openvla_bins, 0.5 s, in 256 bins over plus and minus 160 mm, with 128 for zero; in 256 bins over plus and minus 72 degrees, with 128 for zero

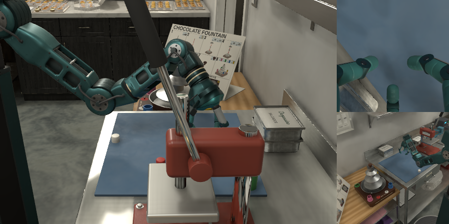R 125 57 1051, 25 87 42, -53 -24 81, 46, tips 0 -31 152, 27 16 153, -27 15 153. Base. Camera 1458, 0 -90 -43

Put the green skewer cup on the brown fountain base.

168 160 50 129 137 132 79 128 128 128 128 128 128 128 128 128 128 128 128
